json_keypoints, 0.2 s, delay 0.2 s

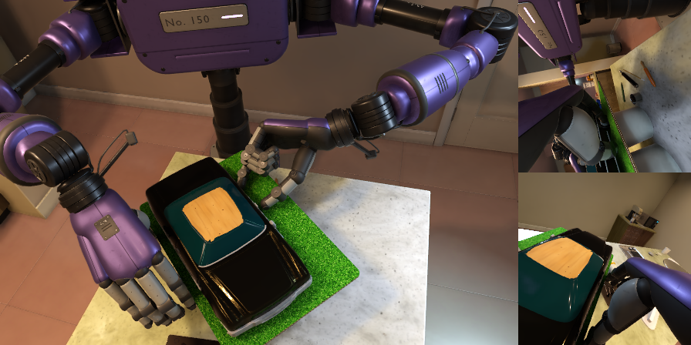R 866 -81 143, -10 15 -98, 86 51 -1, 168, tips 27 -18 216, 37 183 218, 7 183 219, -22 184 213, -49 181 180. L 676 127 166, 60 -64 -47, 73 69 0, 38, tips 26 -37 217, 26 -126 220, 11 -76 130, -17 -71 116, -38 -69 104. Camera 1324 197 971, -66 -6 -75, 2 100 -9
{"right": {"points": [877.8, -98.5, 261.3, 785.1, -129.0, 144.1, 946.9, -33.2, 142.1], "thumb": [26.8, -18.5, 216.0], "index": [36.6, 182.7, 218.2], "middle": [7.0, 183.2, 219.3], "ring": [-21.9, 183.9, 212.8], "little": [-49.1, 180.8, 180.0]}, "left": {"points": [603.8, 204.5, 222.4, 697.3, 147.3, 165.8, 655.3, 107.6, 165.9], "thumb": [26.3, -37.3, 217.4], "index": [26.4, -126.5, 219.8], "middle": [10.9, -76.0, 129.9], "ring": [-17.1, -70.6, 115.5], "little": [-37.5, -68.7, 104.3]}}

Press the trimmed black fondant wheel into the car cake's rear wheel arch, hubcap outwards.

{"right": {"points": [877.9, -98.5, 261.3, 785.3, -129.0, 144.2, 946.9, -33.1, 142.2], "thumb": [26.6, -18.6, 216.6], "index": [36.9, 182.3, 218.3], "middle": [6.9, 183.1, 219.3], "ring": [-22.0, 183.8, 212.8], "little": [-49.1, 180.7, 180.1]}, "left": {"points": [605.4, 201.5, 222.3, 699.3, 144.7, 165.7, 657.1, 104.6, 165.9], "thumb": [26.8, -36.9, 217.4], "index": [25.6, -127.3, 219.6], "middle": [10.8, -76.2, 130.3], "ring": [-17.2, -70.7, 115.0], "little": [-37.2, -68.7, 104.5]}}
